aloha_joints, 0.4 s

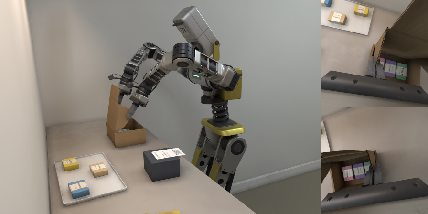R joints 123 29 -126 100 -86 56 63, 530 -123 1044, 41 4 -91, 8 -100 -1, 2. L joints 119 21 -121 110 -108 66 102, 503 77 1029, 57 8 -82, 14 -99 0, 2. Torso joints 438. Base. Camera 703 1348 1371, -27 -94 -23, -96 28 -4
[2.073, 0.360, -2.115, 1.913, -1.890, 1.146, 1.777, 0.02, 2.145, 0.500, -2.192, 1.744, -1.503, 0.972, 1.105, 0.02, 0.438, 0.000, 0.000, 0.000]

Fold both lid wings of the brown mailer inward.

[2.038, 0.287, -2.201, 2.070, -2.234, 1.260, 2.142, 0.00, 2.075, 0.608, -2.170, 1.996, -1.994, 0.962, 1.487, 0.00, 0.439, 0.000, 0.000, 0.000]
